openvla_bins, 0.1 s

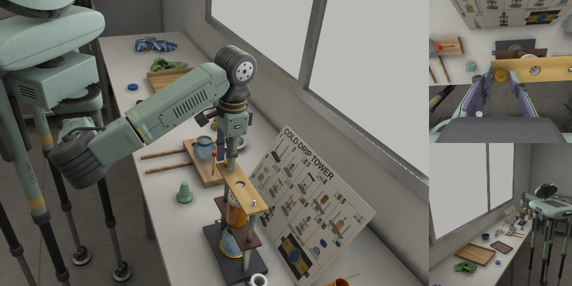R 34 39 840, -3 82 58, 30 56 -77, 33. Base. Camera 785, 4 -82 -57

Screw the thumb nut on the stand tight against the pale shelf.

128 128 128 128 128 128 35 128 128 128
